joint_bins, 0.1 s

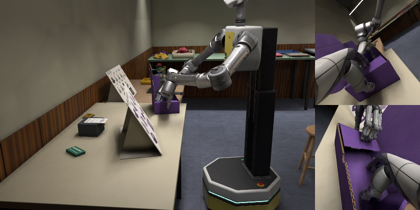R joints 37 38 -64 112 30 -57 31, 557 -46 798, 1 0 -100, 68 74 1, 75, tips 11 5 134, 25 97 135, 7 97 135, -11 97 131. L joints 41 55 -56 104 118 -40 -63, 548 104 853, 1 -44 -90, -3 90 -44, 57, tips 13 -14 134, 25 -88 135, 6 -88 135, -11 -88 131. Torso joints 749. Base. Camera 695 1998 1385, -4 -96 -28, -100 5 -3

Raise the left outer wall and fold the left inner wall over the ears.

128 128 128 128 128 128 128 148 128 128 128 128 128 128 128 128 128 128 128 128 134 129 119 131 117 131 140 141 128 128 128 128 128 128 128 128 128 128 128 128 128 128 128 128
